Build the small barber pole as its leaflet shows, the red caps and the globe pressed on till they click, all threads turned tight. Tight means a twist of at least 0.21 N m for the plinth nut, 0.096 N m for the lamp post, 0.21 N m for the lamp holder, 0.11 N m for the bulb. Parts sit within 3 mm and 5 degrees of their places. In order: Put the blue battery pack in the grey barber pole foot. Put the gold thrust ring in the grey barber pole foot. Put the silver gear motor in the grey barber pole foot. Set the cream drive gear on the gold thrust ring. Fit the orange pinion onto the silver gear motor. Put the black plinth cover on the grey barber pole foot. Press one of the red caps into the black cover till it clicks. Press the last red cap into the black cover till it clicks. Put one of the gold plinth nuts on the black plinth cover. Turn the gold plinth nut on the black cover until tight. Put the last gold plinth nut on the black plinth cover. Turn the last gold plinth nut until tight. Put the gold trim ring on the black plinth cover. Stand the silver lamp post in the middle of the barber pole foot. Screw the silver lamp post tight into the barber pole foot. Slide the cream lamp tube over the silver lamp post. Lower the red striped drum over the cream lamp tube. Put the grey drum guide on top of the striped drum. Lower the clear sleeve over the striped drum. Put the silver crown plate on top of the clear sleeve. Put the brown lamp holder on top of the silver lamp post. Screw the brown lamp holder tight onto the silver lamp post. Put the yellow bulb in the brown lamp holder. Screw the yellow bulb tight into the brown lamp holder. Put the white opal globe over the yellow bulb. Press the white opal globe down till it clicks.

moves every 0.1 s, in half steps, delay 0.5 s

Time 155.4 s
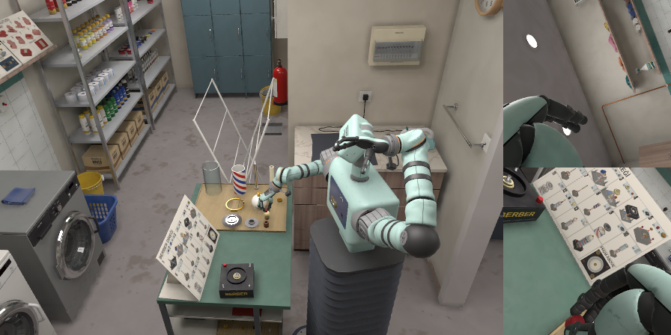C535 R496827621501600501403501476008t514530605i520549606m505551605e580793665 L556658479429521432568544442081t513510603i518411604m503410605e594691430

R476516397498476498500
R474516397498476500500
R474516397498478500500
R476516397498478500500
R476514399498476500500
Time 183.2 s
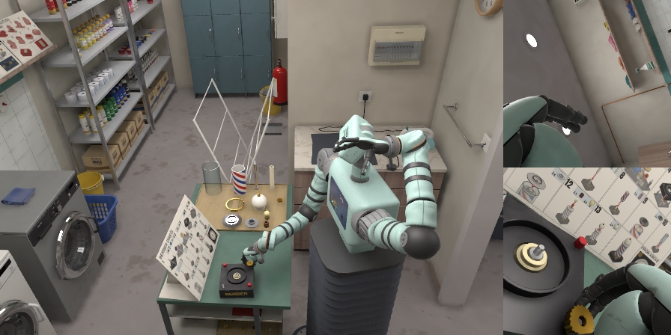C535 R475852559500600499412501548022t512523604i520558605m505557604e546817603 L556658478429521432568545442081t513510603i518411604m503410605e594691430

Rt500498500i500502500m500502500
Ri500502500m500502500
Ri500501500
Ri500499500m500500499
Rm500499500
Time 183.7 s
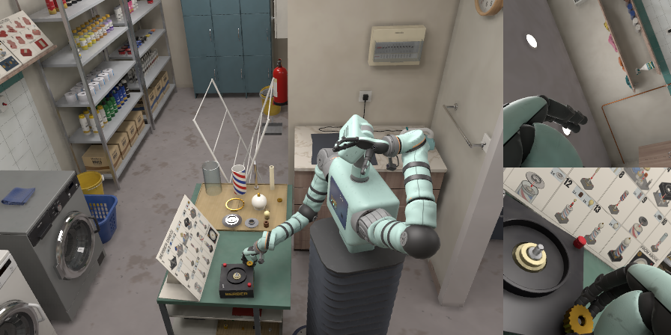C535 R475852559500600500412501548024t512521604i521559605m505558605e546817603 L556658478429521432568544442081t513510603i518411604m503410605e594691430

R500498502500498500500
R500498502500486500500
R498498502500452500500e476490569
R498498502500416500500
R501498504500400500500
R501498504498396498500e436438622
R501498504498396498500
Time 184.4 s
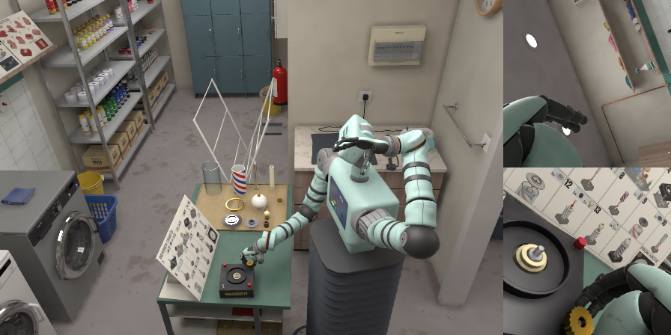C535 R475852559500600500412500548028t512519604i521560605m505560605e546817603 L556658478429521432568544442081t513510603i518411604m503410605e594691430

R500496502498396498500
R500496500497396497500
R500496500499396496500t500499500
R498496502500396498500
R495494505498398498500e439436482
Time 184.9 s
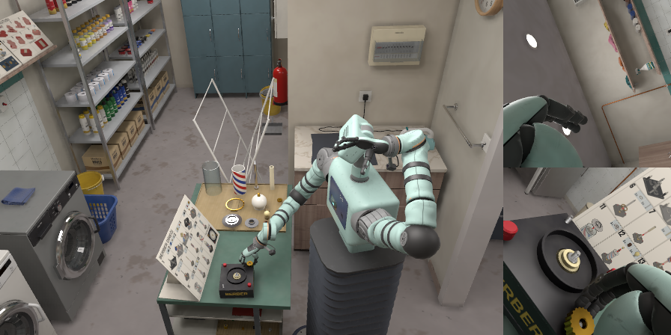C535 R475852559500600501403500477028t512519605i521559605m505559605e534808629 L556658478429521432568544442081t513510603i518411604m503410605e594691430

R495494503498398498500
R500494500497396497500
R502494498497396497500
R502494498500396498500
R502494500500396500500
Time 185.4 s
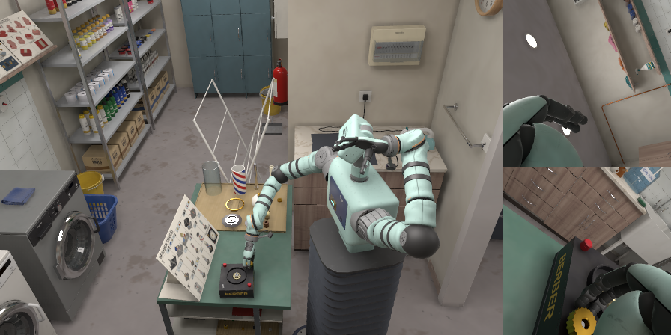C535 R475853559499600502466502406028t512519605i521559605m505560605e514784641 L556658478429521432568544442081t513510603i518411604m503410605e594691430

R502496500500396500500
R502496500502396500500
R502494500502402500500
R502494500502438500500
hold
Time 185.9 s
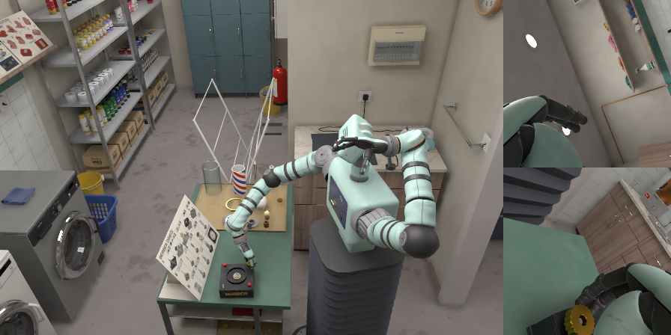C535 R474852559500600500559500419029t512518605i521560605m505560605e505782625 L556658478429521432569544442081t513510603i518411604m503410605e594691430

hold
hold
hold
hold
R502498500t501505500i499496500m501496500
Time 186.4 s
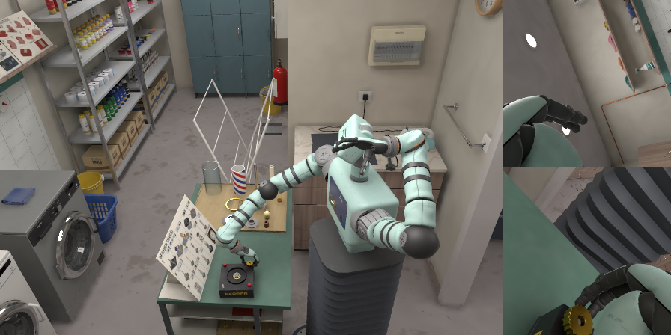C535 R474852559500600499599500490029t512518605i521560605m505560605e500780602 L556659478429521432569544442081t513510603i518411604m503410605e594691430

hold
Rt501505500i499501500m500496500
R502498502500504500500i500499500m500499500
R500498502500508500500t501509498i499496499m500497499
R501498504500518500500t501512497i499494499m500496498
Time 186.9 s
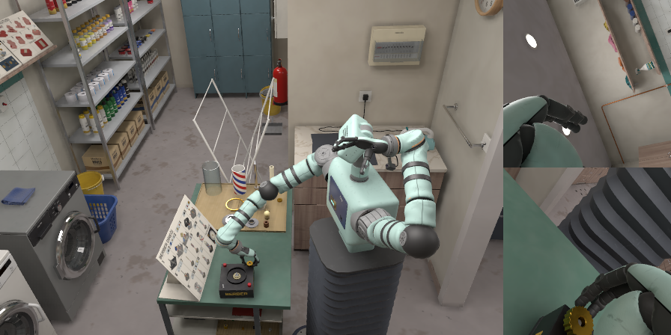C535 R474852559500600500600500491029t512518605i521560605m505560605e500779602 L556658478429521432569544442081t513510603i518411604m503410605e594691430

R503498503500554500500t501510497i499495499
R502498502500590500500t502510497m499495498e507506591
R503496503500606500500t502512497i500494499
R503498503498608500500t502514496m500494498
R503498503498608500500t502516495i499493498m500494498
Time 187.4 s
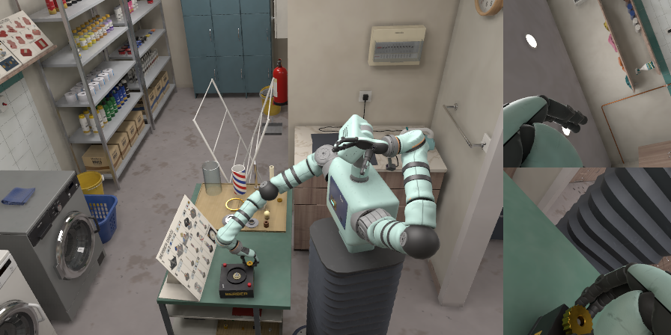C535 R475852559500600500599500488025t513521605i520559605m506558605e500780602 L556658478429521432568544442081t513510603i518411604m503410605e594691430

R503496503498608500500
R502498502498606502500t503515496
R504498501498602502500m500493498
R506498499498598500500e541524538
R505498497496600499500
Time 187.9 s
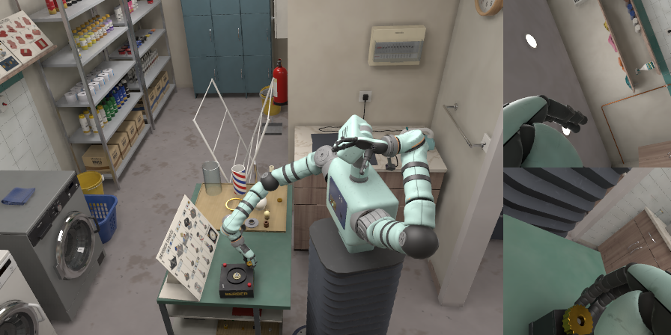C535 R474852559500600501562501422023t511522604i520558605m505557604e504782624 L556658478429521432568544442081t513510603i518411604m503410605e594691430

R503498497498604500500
R503498497498608502500
R502496498501612504500t506515496
R502496498501612504500
R502496498501610504500
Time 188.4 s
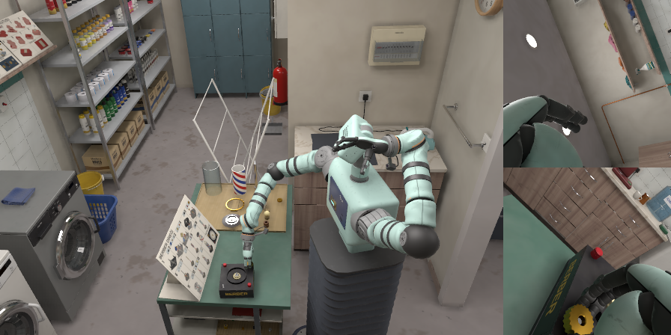C535 R475852559500600502470502405023t511522604i520558605m505557605e512783641 L556658478429521432568544442081t513510603i518411604m503410605e594691430

R501498496502610502500
R499498496502610502500e552542362
R499496496502608502500
R500496498502576502500
R500498498502532502500
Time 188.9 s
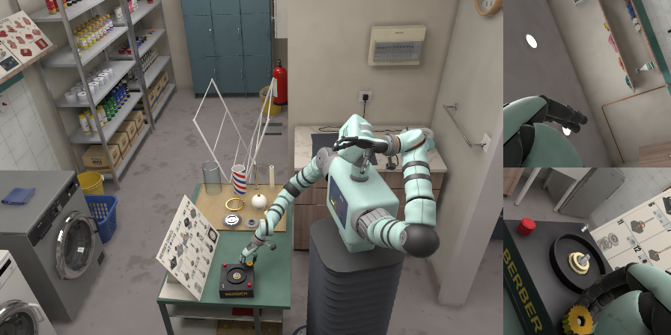C535 R475852560501600499403501475023t512522604i520558605m506556605e532806631 L556658479429521432568544442081t513510603i518411604m503410605e594691430

R498498498502508502500
hold
R498498502500500500500
hold
hold
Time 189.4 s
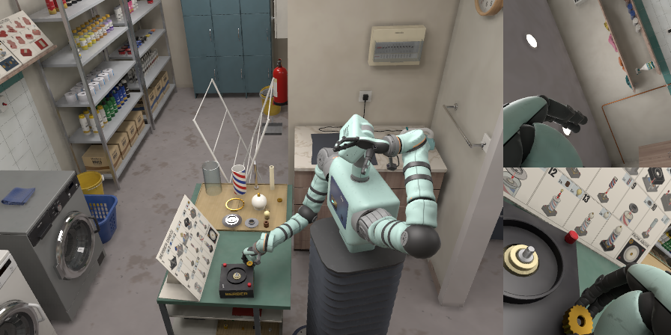C535 R475852559500600499422501563023t512522604i520557605m505556605e545816599 L557658478429521432568545442081t513510603i518411604m503410605e594691430

R498498500
hold
R498498502
hold
hold
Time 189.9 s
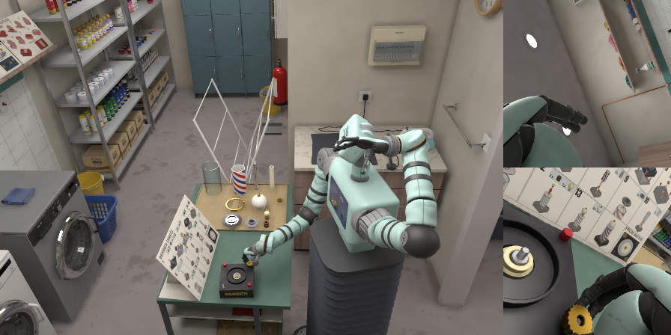C535 R475852559500600500424500565023t513521604i520557605m505556605e546816597 L557658478429521432568544442081t513510603i518411604m503410605e594691430

hold
R498498500t501510498i500496500m500497499
R498498498t500502500i500499500m500499500
R497496497t500499500i500501500m500501500
Rt501498500i500502500m500501500
R500498498t501498500i500502500m500502500
Ri500502500
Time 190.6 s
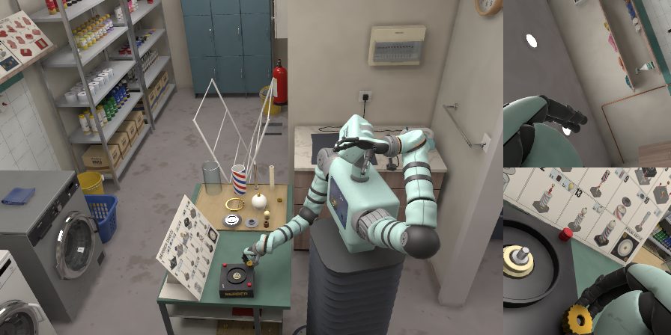C535 R475852560500600500424500565023t513521604i520557605m505556605e546816597 L556658478429521432568544442081t513510603i518411604m503410605e594691430

Ri500501500
Ri500499500m500501500
R500498502500498500500m500500499
R500498502500494500500m500500499
R500498502500478500500
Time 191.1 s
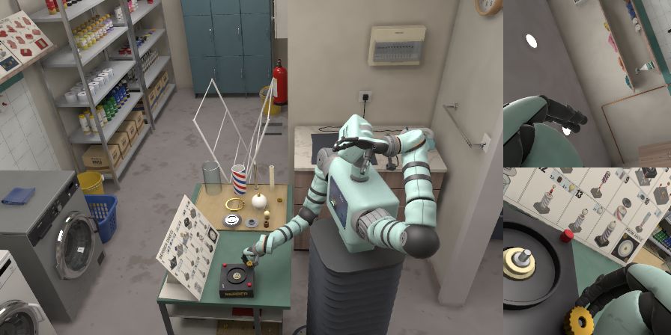C535 R475852559500600500424500565028t513519605i520560605m505559605e545816597 L556658478429521432568544442081t513510603i518411604m503410605e594691430

R500496502500440500500
R500496502500410500500e461484625
R501498504500398500500
R501500506498396498500t500499500
R501498504497396497500i500501500m500501501
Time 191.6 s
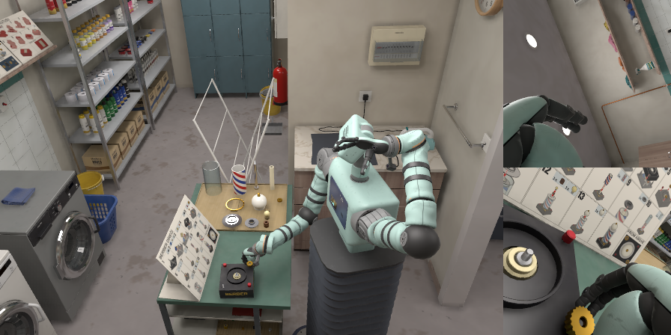C535 R475852559500600500422500562029t513518605i520560605m505560604e545816597 L556658478429521432568544442081t513510603i518411604m503410605e594691430

R500496502497398497500e430418593
R500496500498398498500
R500496500498396498500i500501500
R500496502499398496500
R499494504499402496500
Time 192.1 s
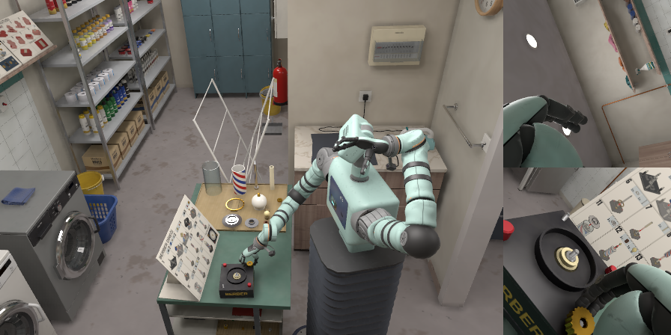C535 R475852559499600501402499481029t513518605i520559605m505560604e535809626 L556658478429521432568544442081t513510603i518411604m503410605e594691430

R495494505500404498500e444440477
R492494502498404498500
R499494496497400497500
R502492498497396497500
R502494498498396498500
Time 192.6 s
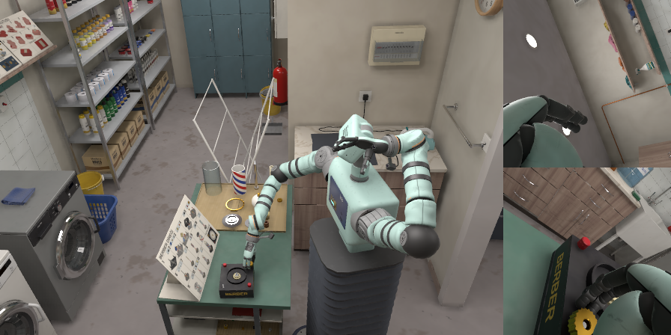C535 R476853559500600502460502408031t513518605i520561605m505561605e515786642 L556658478429521432568544442081t513510603i518411604m503410605e594691430

R502496498500406498500
R502494498500444500500
hold
R502496502502496500500
hold
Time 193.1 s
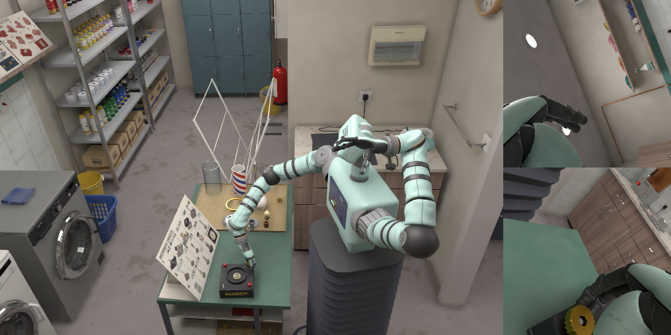C535 R475852559500600500550500414031t513518605i520561605m505561605e505780630 L556658478429521432569544442081t513510603i518411604m503410605e594691430

R502498502
Rt500504500i500497500m500496500
Rt500506500i500495500m500495500
Rm500495500
Rt500500499i500495500m500495500
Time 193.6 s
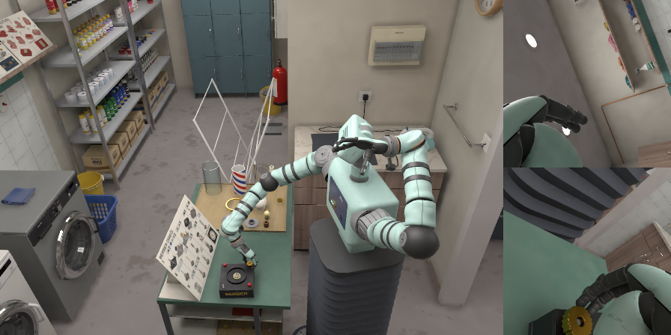C535 R475852559500600500577500436031t513518605i520561605m505561605e502780619 L556658478429521432568544442081t513510603i518411604m503410605e594691430

Rt500505499i500498500m500498499
Rt501512497i499496499m500496498
Rt501518495i499494498m500494497
Rt501518495i499493498m500493497
Ri499492497
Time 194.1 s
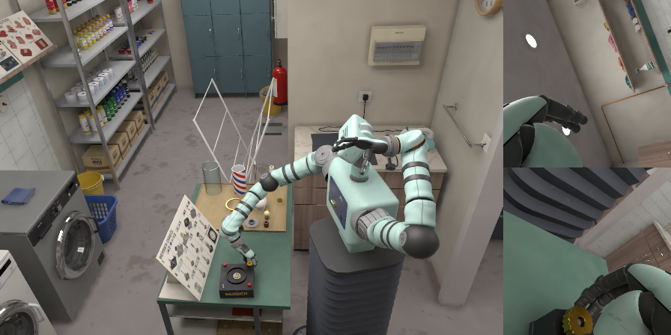C535 R475852559500600500577500436025t513519605i520557606m505557606e502780618 L556658478429521432569544442081t513510603i518411604m503410605e594691430

R504496501500502500500i499492498
R504496501500506500500
R502496502500510500500t502517495
R502496502500520500500
R502496502500554502500
R502496502500586502500e523496577
R502496502498600500500
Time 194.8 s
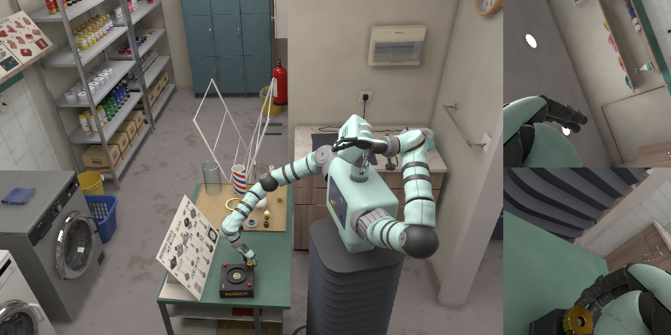C535 R475852559500600500576500435023t512521604i520557605m506556605e502780618 L556658478429521432569544442081t513510603i518411604m503410605e594691430

R502498502498602500500
R502498502498598500500t504517496m499492498
R506498499498594500500e529510541
R506498499498594500500e555558529
R503498497498598500500
